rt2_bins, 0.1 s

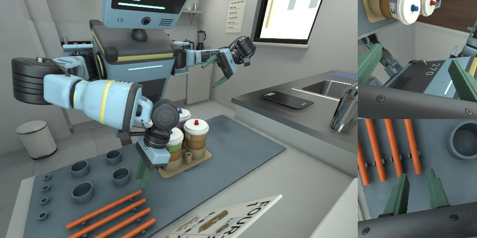R 558 -220 70, -2 -41 -91, -100 5 0, 26. L 381 206 276, -16 -83 -54, -23 -50 84, 97. Base. Camera 883 -322 446, -71 51 -48, 58 82 1

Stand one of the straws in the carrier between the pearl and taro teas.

0 128 125 122 128 128 128 195 128 128 128 128 128 128 31 128 128 128
